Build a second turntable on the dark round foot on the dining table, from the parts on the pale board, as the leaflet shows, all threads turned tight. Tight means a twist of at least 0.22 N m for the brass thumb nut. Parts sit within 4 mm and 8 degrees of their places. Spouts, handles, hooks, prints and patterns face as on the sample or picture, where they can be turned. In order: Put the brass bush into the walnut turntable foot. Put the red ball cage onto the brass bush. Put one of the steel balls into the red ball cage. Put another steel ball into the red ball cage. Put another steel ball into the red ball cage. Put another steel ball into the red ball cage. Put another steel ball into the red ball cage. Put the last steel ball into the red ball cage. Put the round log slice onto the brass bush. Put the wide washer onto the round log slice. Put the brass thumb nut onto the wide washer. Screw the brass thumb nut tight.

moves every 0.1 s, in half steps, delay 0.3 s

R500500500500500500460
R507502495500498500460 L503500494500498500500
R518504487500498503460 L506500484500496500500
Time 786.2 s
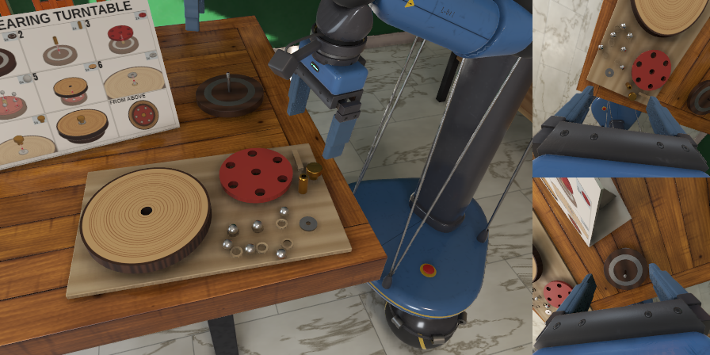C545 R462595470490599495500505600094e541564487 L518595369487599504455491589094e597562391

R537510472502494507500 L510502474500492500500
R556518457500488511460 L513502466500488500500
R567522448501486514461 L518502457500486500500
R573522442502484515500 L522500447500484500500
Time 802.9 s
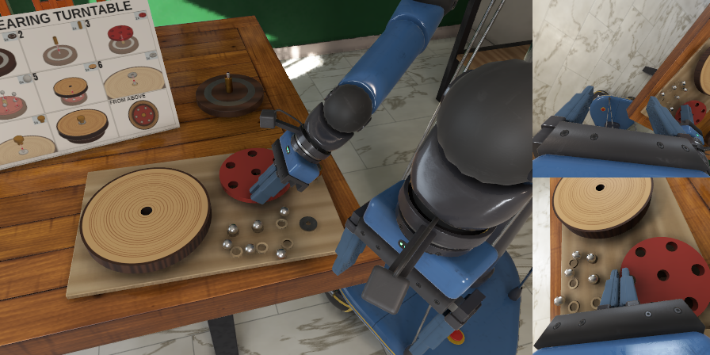C545 R495636375436577491485499599006e578570442 L529595299487599502439490579094e603562334

R500474500
R501484501
hold
hold
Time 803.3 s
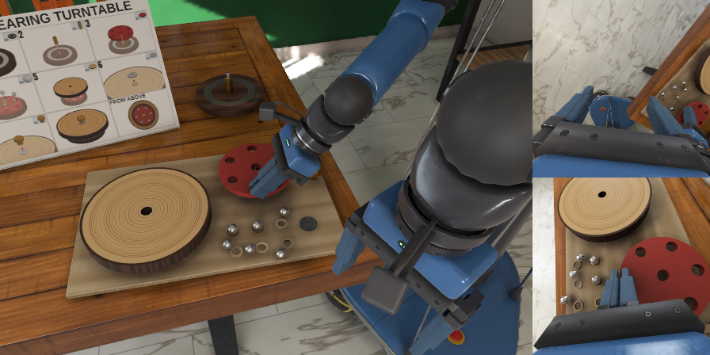C545 R495632375437577491485500599006e579570443 L529595299487599502439490579094e603562334

hold
R496486510500502500500
R491474522500504500500
R485472540501508501500
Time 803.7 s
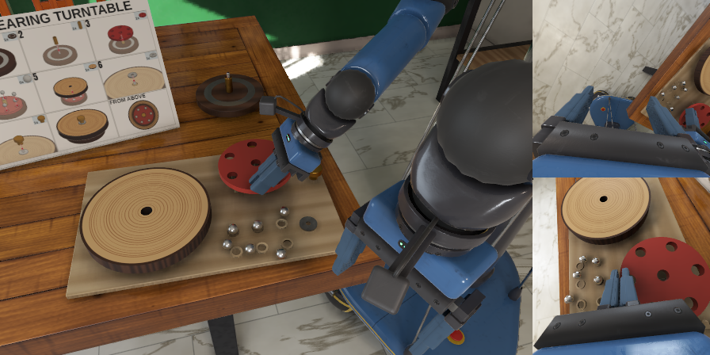C545 R495630375437577491485500599006e579570444 L529595299487599502439490579094e603562334

R478474559501514501500
R471478579500518500500
R467484595500520500500
R464486600501522501500
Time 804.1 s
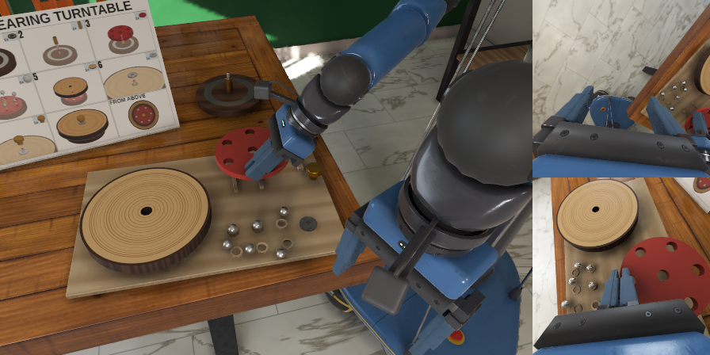C545 R493625382436577494490500600006e581570446 L529595299487599502439490579094e603562334

R464486603501522501500
R464486603501522501500
R466486602503522500500
R464488600503522500500
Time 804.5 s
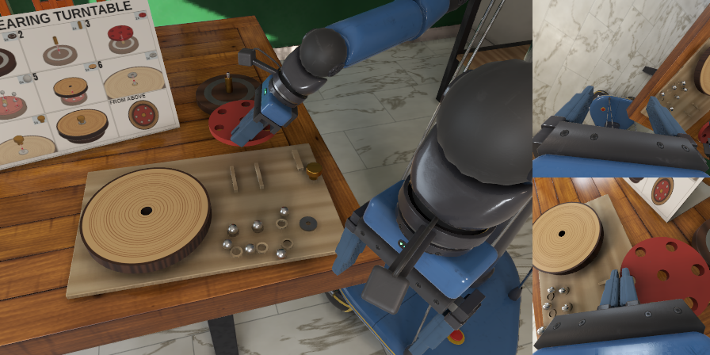C545 R485622402436577503506500600006e586570448 L529595299487599502439490579094e603562334

R464488600501524501500
R466488602501524501500
R467490600501522501500
R468492596503520500500
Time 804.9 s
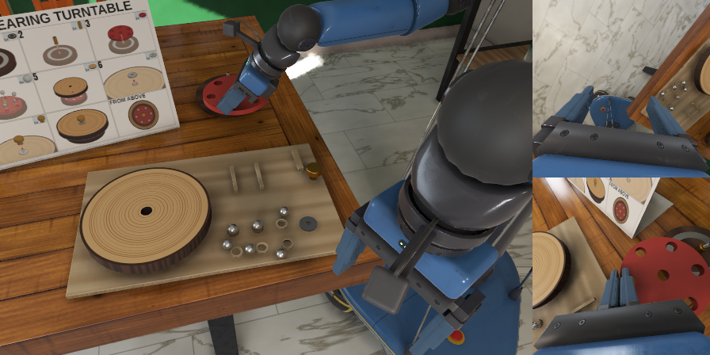C545 R477619425438577514522500598006e588570446 L529595299487599502439490579094e603562334

R472496586503518500500
R481514562501514501500
R489530536501508501500
R495530517
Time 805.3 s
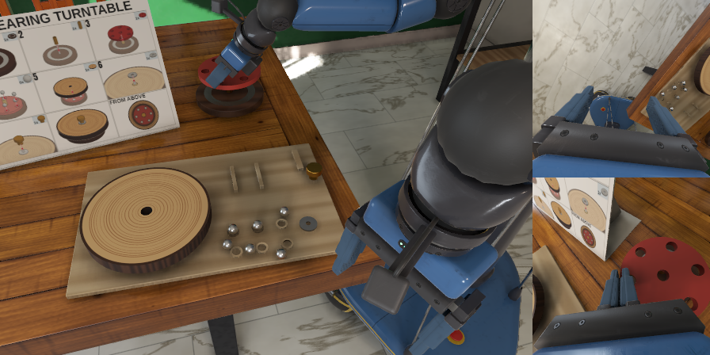C545 R470618449441577525539500592006e584570443 L529595299487599502439490579094e603562334

R499520504
R500510500
hold
hold
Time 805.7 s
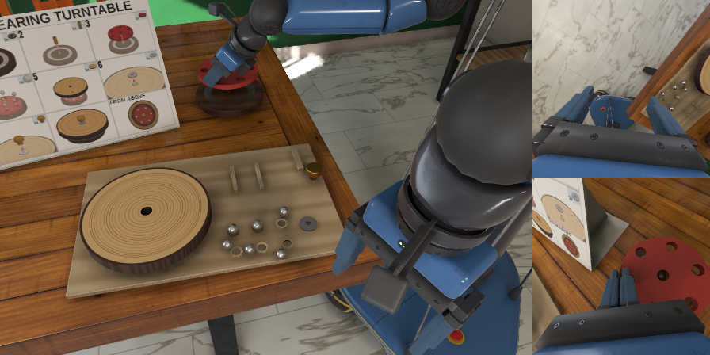C545 R468624454442576527542500591006e582570442 L529595299487599502439490579094e603562334

R501504499
R500508497501502499500
R501508499
R500504500
R500502500
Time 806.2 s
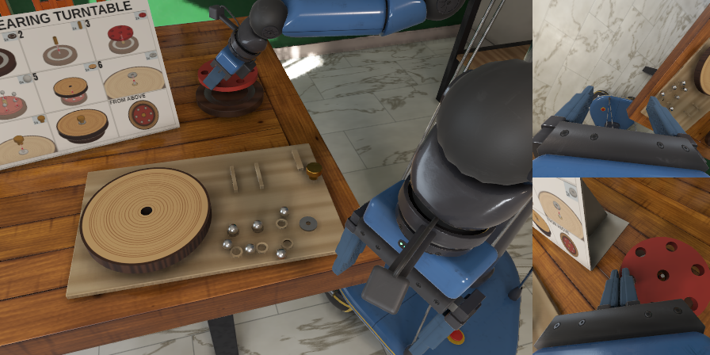C545 R468625454441576527542500591006e582570442 L529595299487599502439490579094e603562334

hold
hold
R503510500
R503522500
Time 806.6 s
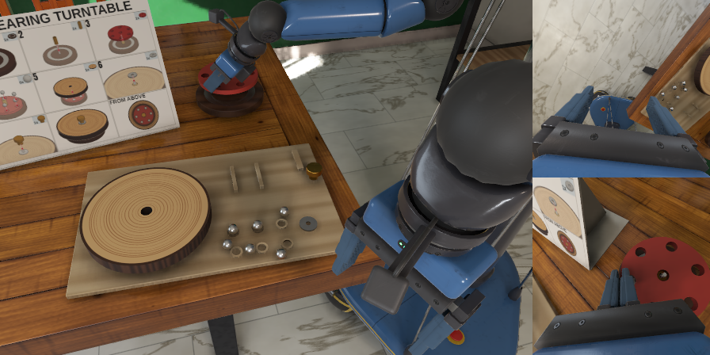C545 R468626454442577528543499590006e581570442 L529595299487599502439490579094e603562334

R500530500
R500534500
R500528500
R501518501500500500510
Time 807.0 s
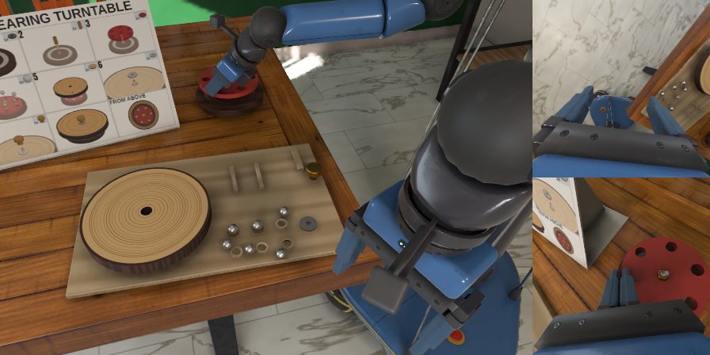C545 R468630454442577528543499590006e581570442 L529595299487599502439490579094e603562334

R503508500
hold
hold
R500498500
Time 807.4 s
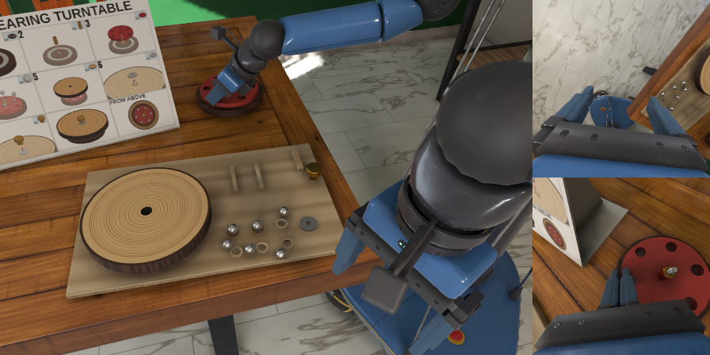C545 R468636454442577528543500590006e579570442 L529595299487599502439490579094e603562334

hold
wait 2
R500490500
R501480499500500500512
R503480494500498500500
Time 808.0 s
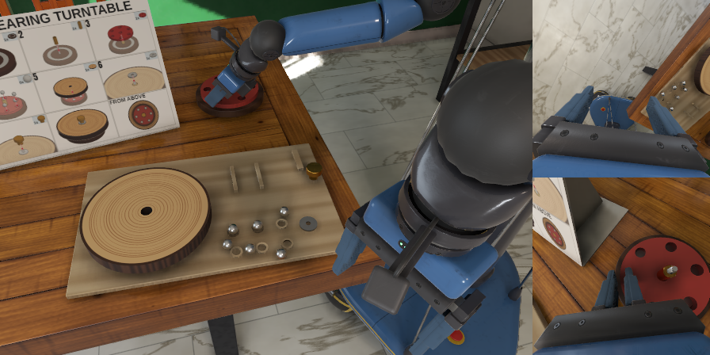C545 R468635454442577528543499590016e579570442 L529595299487599502439490579094e603562334

R506484484499494499500
R518484460497486497500
R529484434498478496500
R533490414500472494500
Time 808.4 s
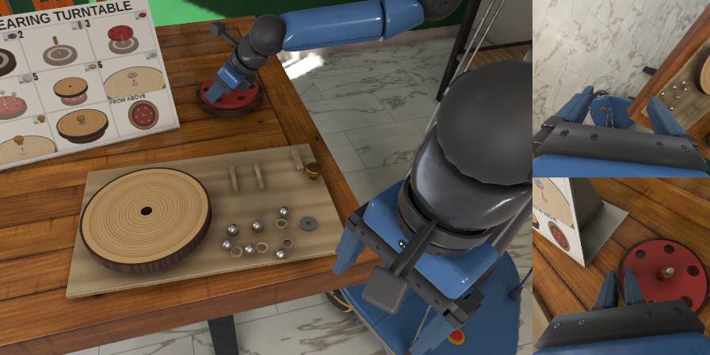C545 R468632453442577528542499591016e580570442 L529595299487599502439490579094e603562334

R540496401498466493500
R544498396497464494500
R545496395497464494500
R544498396498464493500
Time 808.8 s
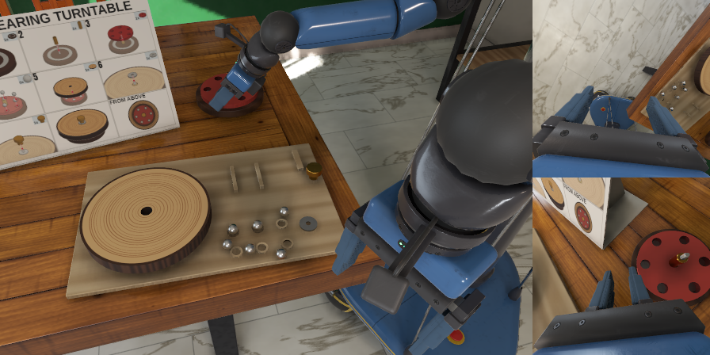C545 R474629440441579518528499596028e586570443 L529595299487599502439490579094e603562334

R544498396500462494500
R547498396500462494500
R548498395500464492500
R547498396501464493500
